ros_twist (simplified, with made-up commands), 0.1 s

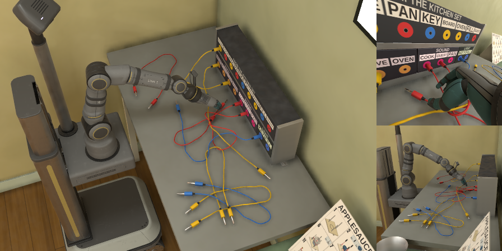R 551 -73 61, 45 30 -84, 56 -83 0, 17, tips 12 19 104, 13 59 106, 5 37 62. Base. Camera 3 -1335 1580, 20 61 -77, 94 -34 -2

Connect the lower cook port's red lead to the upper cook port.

twist: {linear: {x: 0.068, y: 0.056, z: -0.067}, angular: {x: 0.00, y: 0.00, z: -0.09}}
gripper: {position: 0.012}
thumb: {thumb_x: 0.001, thumb_y: 0.027, thumb_z: -0.010}
index: {index_x: 0.002, index_y: -0.045, index_z: -0.011}
middle: {middle_x: 0.000, middle_y: 0.000, middle_z: -0.021}
cmd_vel: {linear: {x: 0.000, y: 0.000}, angular: {z: 0.00}}
